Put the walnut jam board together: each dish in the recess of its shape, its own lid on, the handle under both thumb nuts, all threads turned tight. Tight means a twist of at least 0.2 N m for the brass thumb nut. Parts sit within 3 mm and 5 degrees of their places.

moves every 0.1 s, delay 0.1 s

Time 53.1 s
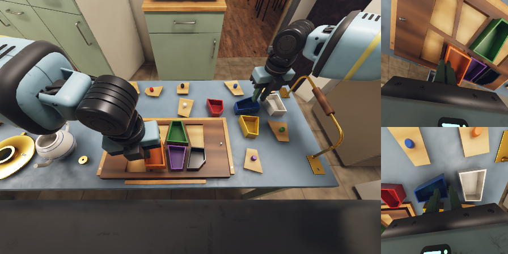C559 R566603345500600500599500515023e613534286 L471600288500600500598500519002e396524289 E500558

R501511499 L500509501
R500510500 L499507501
R500507500 L500506501
R500504500 L500506500
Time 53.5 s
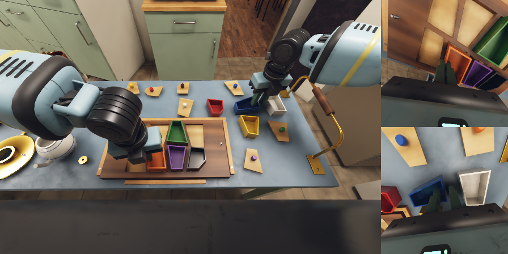C559 R567607345500600500599500515023e614536286 L471605288500600500598500519002e397528290 E500558

R500503500 L500504500e503498501
L500502500e501498500
hold
hold
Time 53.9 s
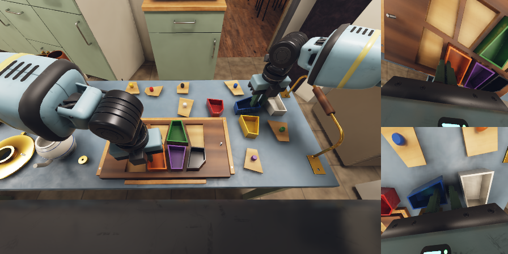C559 R566609345500600500599500515023e613537286 L471607288500600500598500519002e397528291 E500559

hold
R500499500500500500478 L500500500500500500513
hold
hold
